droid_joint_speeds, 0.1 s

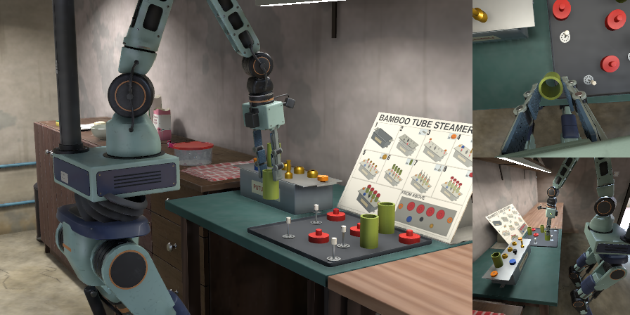R joints 28 12 13 137 1 23 -24, 378 -76 934, 15 2 -99, 15 -99 0, 42. Torso joints 373. Base. Camera -650 -1540 1283, 53 83 -17, 84 -54 -1

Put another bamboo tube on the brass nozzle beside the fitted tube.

[-0.54, 0.02, 0.02, -0.46, -0.24, 0.41, 0.77, 0.73, 0.000, 0.000, 0.000, 0.00]
